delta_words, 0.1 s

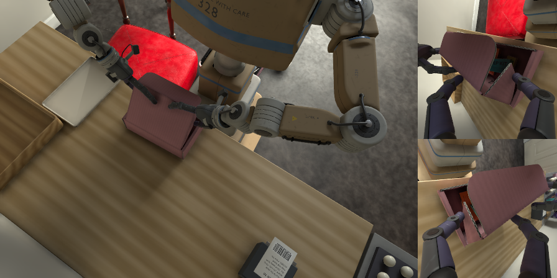R -148 804 479, 55 79 -28, 54 -59 -60, 87, tips 0 -51 146, 0 53 147. L -21 798 412, -63 68 36, 69 71 -14, 92, tips 0 55 145, 0 -54 147. Base. Camera 945, 6 92 39, 100 -6 0

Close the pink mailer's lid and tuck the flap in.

R right 1 down 2 near 1 tipnear 1 cw 3 tipleft 3 close 1t500499500i500498500 L right 8 up 5 away 1 tipnear 2 ccw 1 tipleft 10 close 1t500498500i500500499 B500500500
